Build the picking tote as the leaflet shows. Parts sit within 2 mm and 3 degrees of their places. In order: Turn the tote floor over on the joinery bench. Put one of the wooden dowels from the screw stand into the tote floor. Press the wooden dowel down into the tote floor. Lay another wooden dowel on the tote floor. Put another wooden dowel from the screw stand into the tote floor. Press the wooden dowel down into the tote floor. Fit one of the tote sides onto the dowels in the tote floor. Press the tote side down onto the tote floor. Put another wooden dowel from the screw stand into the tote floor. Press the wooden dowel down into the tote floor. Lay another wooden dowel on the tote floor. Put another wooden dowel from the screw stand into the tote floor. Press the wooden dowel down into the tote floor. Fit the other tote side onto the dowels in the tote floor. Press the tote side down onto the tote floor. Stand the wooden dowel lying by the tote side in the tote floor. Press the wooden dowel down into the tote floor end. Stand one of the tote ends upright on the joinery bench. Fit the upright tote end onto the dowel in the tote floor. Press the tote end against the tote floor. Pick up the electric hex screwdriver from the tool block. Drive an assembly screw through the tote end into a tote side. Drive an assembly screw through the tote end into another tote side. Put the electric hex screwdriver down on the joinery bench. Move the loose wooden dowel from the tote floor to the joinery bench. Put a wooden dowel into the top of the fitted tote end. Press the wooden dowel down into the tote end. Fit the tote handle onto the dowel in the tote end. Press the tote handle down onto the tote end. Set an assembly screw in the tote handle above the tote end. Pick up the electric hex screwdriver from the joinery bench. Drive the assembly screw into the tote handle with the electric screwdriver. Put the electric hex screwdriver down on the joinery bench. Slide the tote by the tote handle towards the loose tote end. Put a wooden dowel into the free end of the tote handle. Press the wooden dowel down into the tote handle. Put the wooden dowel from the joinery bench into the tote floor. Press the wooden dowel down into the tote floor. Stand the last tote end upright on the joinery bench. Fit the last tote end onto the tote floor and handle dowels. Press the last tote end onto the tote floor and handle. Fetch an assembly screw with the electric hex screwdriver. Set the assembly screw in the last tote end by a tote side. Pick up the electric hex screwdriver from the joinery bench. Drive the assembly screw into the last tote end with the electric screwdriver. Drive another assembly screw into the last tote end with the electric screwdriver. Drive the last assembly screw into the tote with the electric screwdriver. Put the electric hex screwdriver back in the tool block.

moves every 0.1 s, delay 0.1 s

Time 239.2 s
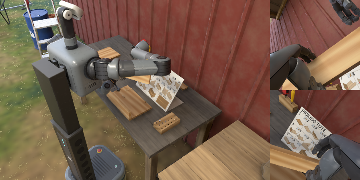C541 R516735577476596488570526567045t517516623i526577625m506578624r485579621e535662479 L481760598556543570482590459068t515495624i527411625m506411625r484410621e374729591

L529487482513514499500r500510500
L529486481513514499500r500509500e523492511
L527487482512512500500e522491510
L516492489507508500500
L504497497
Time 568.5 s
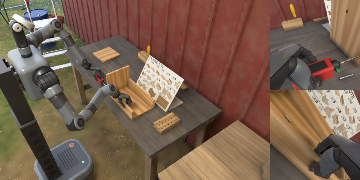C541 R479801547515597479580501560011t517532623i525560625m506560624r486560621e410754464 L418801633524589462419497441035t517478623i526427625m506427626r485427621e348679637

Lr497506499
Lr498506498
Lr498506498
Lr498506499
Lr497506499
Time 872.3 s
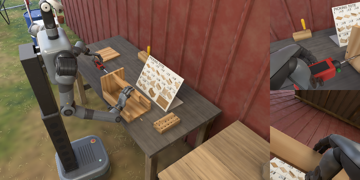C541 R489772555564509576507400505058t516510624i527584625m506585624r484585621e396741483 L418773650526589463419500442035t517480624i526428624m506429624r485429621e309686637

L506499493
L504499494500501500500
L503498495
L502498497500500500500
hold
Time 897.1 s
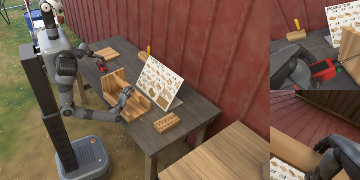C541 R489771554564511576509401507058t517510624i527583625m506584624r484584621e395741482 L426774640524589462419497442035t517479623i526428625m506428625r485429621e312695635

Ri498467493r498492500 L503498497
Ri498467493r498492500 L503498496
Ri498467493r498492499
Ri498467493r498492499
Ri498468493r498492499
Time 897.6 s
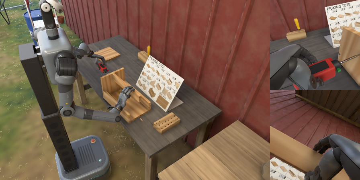C541 R489771554564511576508401507058t517510624i527583625m506584624r484584621e395741482 L426774640524589462419497442035t517479623i526428625m506428625r485429621e312696635

Ri498468493r498492500
Ri498468493r498492500
Ri498467493r498492500
Ri498467493r498492500 L503498495
Ri498467493r498492500
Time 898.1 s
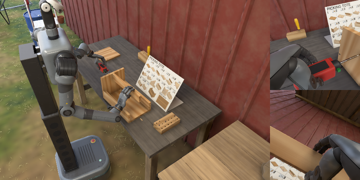C541 R489771554564511576508401507058t517510624i527583625m506584624r484585621e395741482 L426774640524589462419497442035t517479623i526428625m506428625r485429621e312696635

Ri498468493r498492499
Ri498468493r498492499
Ri498468493r498492499
Ri498468493r498492500
Ri498468493r498492500
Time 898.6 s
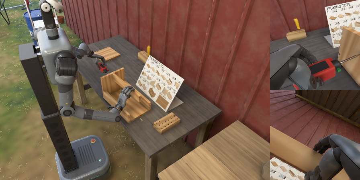C541 R489771554564511576508401507058t517510624i527583625m506584624r484584621e395741482 L426774640524589462419497442035t517479623i526428625m506428625r485429621e312696635

Ri498468493r498492500 L504498495
Ri498467493m499480496r498492500
Ri498468493r498492500
Ri498468493r498492499
Ri498468493r498492499
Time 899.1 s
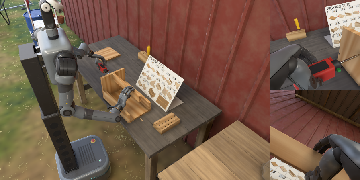C541 R489771554564511576508401507058t517510624i527583625m506584624r484585621e395741482 L426774640524589462419497442035t517479623i526428625m506428625r485429621e312696635

Ri498468493r498492499
Ri498468493r498492500
Ri498468493r498492500 L503498494
Ri498468493r498492500
Ri498468493r498492500
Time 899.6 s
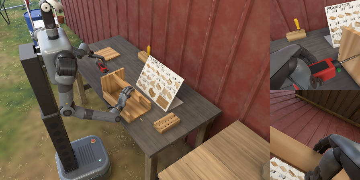C541 R489771554564510576508401507058t517510624i527583625m506584624r484585621e395741482 L426774640524589462419497442035t517479623i526428625m506428625r485429621e312696635

Ri498468493r498492500 L504497495
Ri498468493r498492500
Ri498468493r498492499
Ri498468493r498492499
Ri498468493r498492499
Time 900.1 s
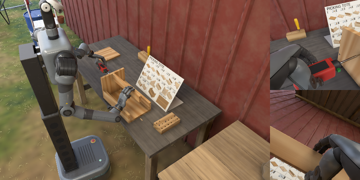C541 R489771554564510576508401507058t517510624i527583625m506584624r484585621e395741482 L426774640524589462419497442035t517479623i526428625m506428625r485429621e312696635

Ri498468493r498492500
Ri498468493r498492500
Ri498468493r498492500 L503498494
Ri498468493m499480496r498492500
Ri498468493m499480496r498492500
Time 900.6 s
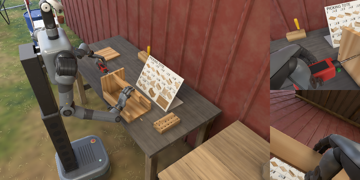C541 R489771554564510576508401507058t517510624i527583625m506584624r484585621e395741482 L426774639524589462419497442035t517479623i526428625m506428625r485429621e312696635

Ri498468493r498492500 L504498495
Ri498468493m499480496r498492499
Ri498468493r498492499
Ri498468493r498492499
Ri498468493r498492500
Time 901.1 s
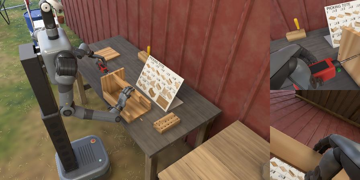C541 R489771554564510576508401507058t517510624i527583625m506584624r484584621e395741482 L426774639524589461419496442035t517479623i526428625m506428625r485429621e312696635

Ri498468493r498492500
Ri498468493r498492500 L503497495
Ri498468493r498492500
Ri498468493r498492500 L503498495
Ri498468493r498492500
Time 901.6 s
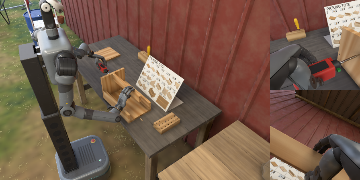C541 R489771554564510576508401507058t517510624i527583625m506584624r484585621e395741482 L427774639524589461419496442035t517479623i526428625m506428625r485429621e312696635

Ri498468493r498492499 L504498495
Ri498468493r498492499
Ri498468493m499481496r498492499
Rt510557477i498468493m499481496r498492500
Ri498468493m499480496r498492500
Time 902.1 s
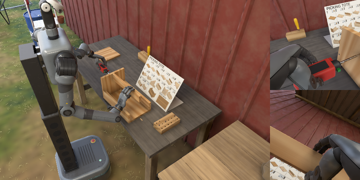C541 R489771554564510576508401507058t517510624i527583625m506584624r484584621e395741482 L427774639523589461419496442035t517479623i526428625m506428625r485429621e313697635

Ri498468493m499480496r498492500
Ri498468493m499481496r498492500 L503497495
Ri498468493m499481496r498492500 Lt506449476m500521490r500510497
Ri498468493m499481496r498492500
Rt509557477i498468493m499481496r498492499
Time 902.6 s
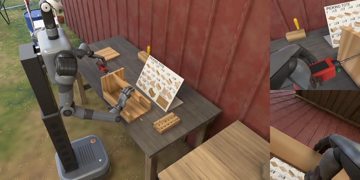C541 R489771554564510576508401507058t517510624i527583625m506584624r484584621e395741482 L427774639523589461419496442035t517479623i526427625m506428625r485429621e313697635

Ri498468493m499481496r498492499
Ri498468493m499481496r498492499
Ri498468493m499481496r498492500 L503498495
Ri498468493m499481496r498492500
Ri498468493m499481496r498492500
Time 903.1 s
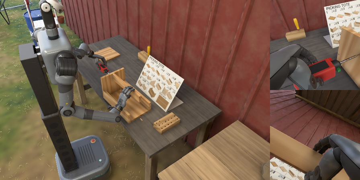C541 R489771554564510576508401507058t517510624i527583625m506584624r484584621e395741482 L427774639523589461419496442035t517479623i526427625m506428625r485429621e313697635

Ri498468493m499481496r498492500
Ri498468493m499481496r498492500
Ri498468493m499481496r498492500
Ri498468493m499481496r498492499
Ri498468493m499481496r498492499 L503498496
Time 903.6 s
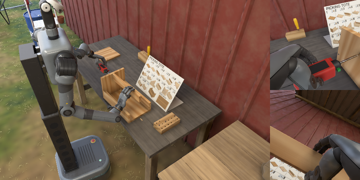C541 R489771554564510576508401507058t517510624i527583625m506584624r484585621e395741482 L427774638523589461419496442035t518479623i526427625m506428625r485429621e313697635

Ri498468493m499481496r498492500
Ri498468493m499481496r498492500
Ri498468493m499481496r498492500
Ri498468493m499481496r498492500
Ri498468493m499481496r498492500
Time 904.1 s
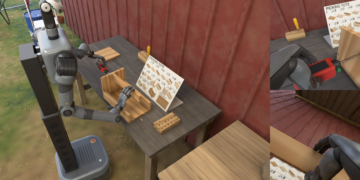C541 R489771554564510576508401507058t517510624i527583625m506584624r484585621e395741482 L427774638523589461419496442035t518479623i526427625m506428625r485429621e313697635

Ri498468493m499481496r498492499
Ri498468493m499481496r498492499 L504498497
Ri498468493m499481496r498492499
Ri498468493m499481496r498492500 L503497496
Ri498468493m499481496r498492500 Lt504450476i497534486r500510497
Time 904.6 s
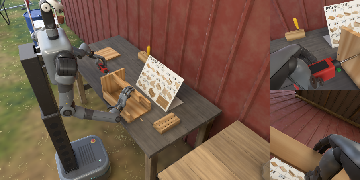C541 R489771554564510576508401507058t517510624i527583625m506584624r484584621e395741482 L427774638523589461419496442035t518479623i526427625m506428625r485429621e313697635

Ri498468493m499481496r498492500
Ri498468493m499481496r498492500
Ri498468493m499481496r498492500
Ri498468493m499481496r498492500
Ri498468493m499481496r498492499
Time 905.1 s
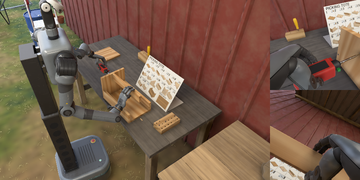C541 R489771554564510576508401507058t517510624i527583625m506584624r484584621e395741482 L427774638523589461419496442035t518479623i526427625m506428625r485430621e313697635

Ri498468493m499481496r498492499
Ri498468493m499481496r498492499
Ri498468493m499481496r498492500
Ri498468493m499481496r498492500
Ri498468493m499481496r498492500
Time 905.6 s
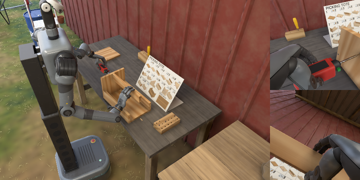C541 R489772554564510576508401507058t517509624i527583625m506584624r484584621e395741482 L427774638523589460419495442035t518479623i526427625m506428625r485430621e313697635

Ri498468493m499481496r498492500 L503498497
Ri498468493m499481496r498492500 L504498495
Ri498468493m499481496r498492499 L505498494
Ri498468493m499481496r498492499
Ri498468493m499481496r498492499
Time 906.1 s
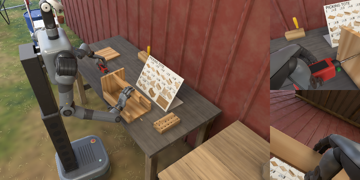C541 R489772554564510576508401507058t517509624i527583625m506584624r484584621e395741482 L427774638522589460419495442035t518479623i526427625m506428625r485430621e313697635

Ri498468493m499481496r498492500
Ri498468493m499481496r498492500
Ri498468493m499481496r498492500
Ri498468493m499481496r498492500
Ri498468493m499481496r498492500
Ri498468493m499481496r498492500
Ri498468493m499481496r497492499 L504497495
Ri498468493m499481496r497492499
Ri498468493m499481496r497492499
Ri498468493m499481496r498492500
Ri498468493m499481496r498492500
Ri498468493m499481496r497492500
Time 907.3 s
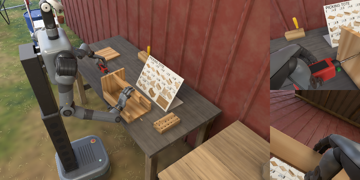C541 R489772554564510576508401507058t517509624i527583625m506584624r484584621e395741482 L428774637522589461419495442035t518479623i526427625m506428625r485430621e313698635

Ri498468493m499481496r497492500 L503497497
Ri498468493m499481496r497492500 L501498498
Ri498468493m499481496r497492500 L500499500
Ri498468493m499481496r497492499 L499499502
Ri498468493m499481496r497492499 L498499503502501497500
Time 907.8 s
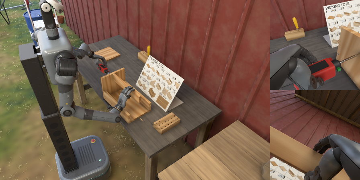C541 R489772554564510576508401506058t517509624i527583625m506584624r484584621e395741482 L427774638523589460419495442035t518479623i526427625m506428625r485430621e313697635

Ri498468493m499481497r497492499 L499499503501500499500
Ri498468493m499481497r497492500 L500499503500500500500
Ri498468493m499481496r497492500 L499499503499500500500
Ri498468493m499481496r497492500 L499499502499499500500
Ri498468493m499481496r497492500 L500499502498499501500
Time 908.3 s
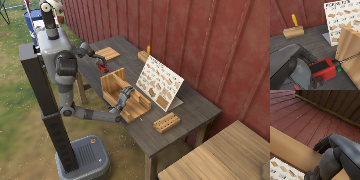C541 R489772554564510576508401507058t518509624i527583625m506584625r484584621e395741482 L427774638519588456419490443035t518479623i526427625m506428625r485430621e315693639

Ri498468493m499481496r497492500 L500499502498500503500
Ri498468493m499481496r497492500 L500499502497500503500e511487513
Ri498468493m499481496r497492499 L499499502498499502500
Ri498468493m499481496r497492499 L498499503
Ri498468493m499481496r497492499 L497498503500500500500t504447476i497532487m500519492
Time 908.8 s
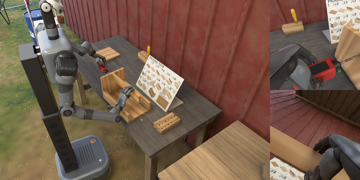C541 R488772555564510576508401507058t518509624i527583625m506584624r484584621e395741482 L427774639515587452420482443035t516481623i526429624m506429624r485430621e319689644

Ri498468493m499481496r497492500 L497499503
Ri498469493m499481496r497492500 L497499503
Rt508558477i498469493m499481496r497492500 L497499503499500500500t509446475i498530488r500509497
Ri498468493m499481496r497492500 L498499503
Ri498469493m499481496r497492500 L498499503
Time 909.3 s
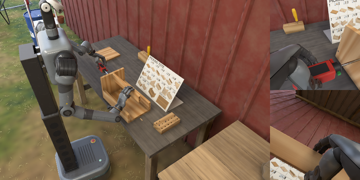C541 R488772555564510576508401507058t518509624i527583625m506584624r484584621e395741482 L426774641515586452420482443035t512482623i526431624m506430624r485429621e319686645

Ri498469493m499481496r497492500 L498499502t511446475r500509498
Ri498469493m499481496r497492499
Rt507557477i498469493m499481496r497492499
Ri498469493m499481496r497492499
Ri498469493m499481496r497492500 Lt511445474r500508498
R500499500t504532494i500484498m500490499r499496500 L497498504
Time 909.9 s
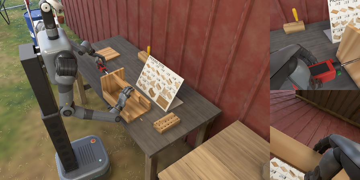C541 R488772555564510576508401507058t518509624i527583625m506583624r484584621e395741483 L425774641515586452420482443035t513482624i526431624m506430624r485429620e319685646

R500499499t501500500i500500501m500500501r500500501 L492497510
R495498494t500499500i500501500m500501500r500501500 L488496515
R487497485i500502500m500502500r500502500 L487496516
R482497478t500501500i500503500m500503500r500503499 L491496512
R480497476t500496500i501506500m500506500r499506500e480492484 L496497505t512445474r500507498
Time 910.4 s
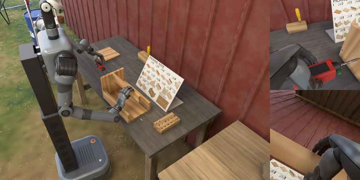C541 R486771552563512576509401507061t518507624i527584625m506584625r484585621e392740480 L421773647515586452420482443035t514482624i526431624m506430624r485429620e320677647

R485497482t500492500i501510500m500510500r499510500 L499498501500500501500
R493499491t499490500i501514500m500514500r499514500
Rt499490500i501513500m500514500r499514500
Rt500494500i501507500m500508500r499507500
Rt500498500i500501500m500501500r500501500 Li497530487r499505499
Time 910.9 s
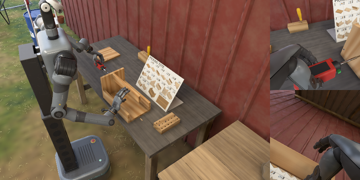C541 R480770544563513576510401508088t517496624i528601625m506600625r483601621e385737476 L420772648514586452420481443035t517482624i526430624m506431623r485431619e321675648

Ri500497500m500497499r500497500
Ri500497500m500496500r500496500
Ri500499499 L499499499
Ri500502498m500499500 L499499499
Ri500504498
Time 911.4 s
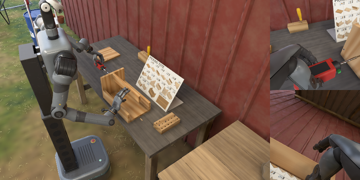C541 R480770544563512576510401508087t517494624i528595627m506599625r483599621e385737476 L420772648514586452420481443035t517482624i526430624m506431623r485431620e320675648

Ri500504498
Ri500504498 Lr499505500
Ri500504498 B499500500
Ri500504498 Lr499506499 B490500500
Ri500504498 B475500500
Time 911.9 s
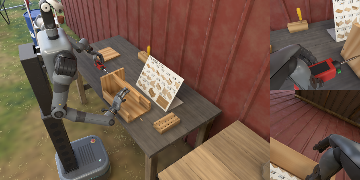C541 R480770544563513576510401508087t517494624i528594627m506599625r483599621e385737476 L419772648514586452420481443035t517482624i526430624m506431623r485431620e320675648

Ri500504498 B463500499
Ri500504498 B461500499
Ri500505498 B469500499
B484500499
hold
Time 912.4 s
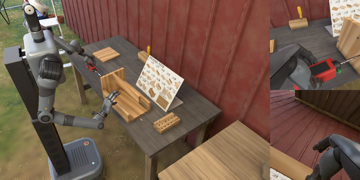C541 R462769536564512576509401507087t517494624i528595627m506599625r483599621e370737468 L402772640515586452420482443035t517482624i526430624m506431623r485431620e305675641

hold
hold
Ri500504498
Ri500504498
Ri500504498
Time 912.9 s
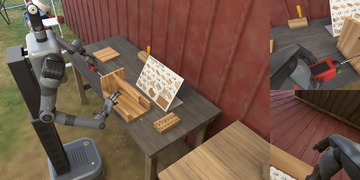C541 R464770537564513576510401508087t517494624i528595627m506599625r483599621e370737468 L404772641514586451420481443035t517482624i526430624m506431623r485431620e305675641

Ri500504498
Ri500504498
Ri500504498
R499499500500499500500t500502500i501506498m500498500r500498500 L500498500
R495492507497494500500t500508500i500500498m500492500r501493500 L503492501505504499500
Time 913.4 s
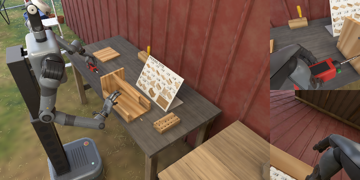C541 R465770537563513576510401508087t517494624i528595627m506599625r483599621e369737468 L404773641514586451420481443035t517482624i526430624m506431623r485431620e305675641

R493484515493489499500t500512500i500496498m500488500r501489500 L509487503511509498500
R493481519491487499500t500511500m500488500r501489500 L513485505514511498500
R493480521491486500500t500510500i499493499m500488500r501489500 L514485506514512498500t508445473m500517493r499505499
R493480521491485500500t500510500i499490500m500488500r501488500e517496472 L513485505513512498500
R492479520491485499500t500510500i499488500m500495500r500495500e523496471 L512484504513511497500
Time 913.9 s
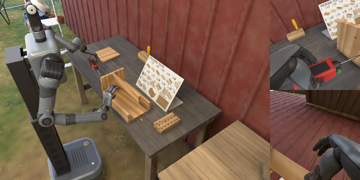C541 R460760548543525587505403525056t517511624i527586625m506580625r484581621e374735456 L410766644509595471409496458035t517482624i526430624m506431623r485431620e306673642

R492480520492485499500t500498500i499494500r500496500e526495473 L512484504513511497500
R492480520492485500500t500510498i500495499m500495499r500497500 L512485505514511498500
R493480521491486500500t500499500i500498500m500498500r500498500 L513485505514511498500
R493479522491486499500t500503500i500497500m500498500r500498500 L513486505513511497500
R493478522491485499500t501517497i499488499m500495499 L513485505513512497500
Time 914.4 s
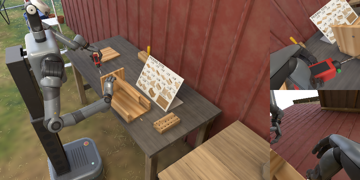C541 R455751558521538590496408539043t517517623i526578625m506576624r485577621e387733445 L416759647510599492403507476035t517482624i526430624m506431623r485431620e308673643

R493478522491484500500t500501500i500499500m500501500 L512485505514512498500r499505499
R493478521491485500500i500502500m500501500e558482489 L512485505514511498500r499505499
R493477518491485501500 L512486505513511498500r499505499
R494477514491486502500 L511486504513511498500r499505499
R495477512491486502500 L511486504513511497500r499505499
